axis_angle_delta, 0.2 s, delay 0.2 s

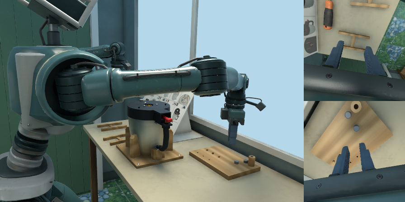R 586 -200 883, 0 1 -100, -56 -83 -1, 22. L 347 333 985, 0 1 -100, -100 0 0, 43. Base. Camera -63 -829 1207, 45 87 -21, 89 -46 1

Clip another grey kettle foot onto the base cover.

right position: 1.4 -2.0 -3.0; rotation: -0.14 -0.38 -0.92 1.2
left position: 0.0 0.0 0.0
base: 0.0 0.0 0.0
